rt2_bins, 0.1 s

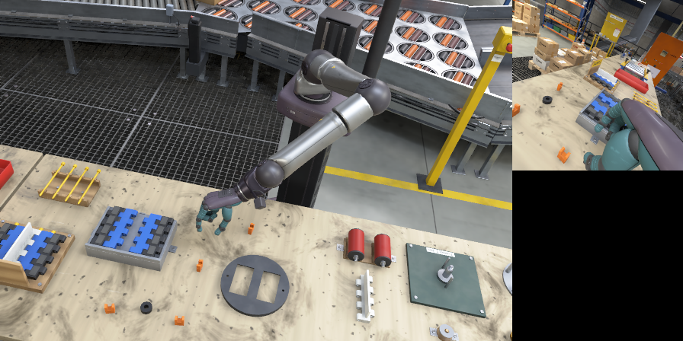R 695 -46 140, 33 -7 -94, 45 -86 22, 21, tips 15 22 124, 15 72 126, 7 43 74, -10 40 66, -22 39 59. Base. Camera 1429 336 1163, -68 -25 -68, -44 89 11

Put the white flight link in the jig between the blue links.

0 123 149 128 131 129 126 201 128 128 128 128 128 128 128 128 128 128 128 128 128 128 128 128 128 128
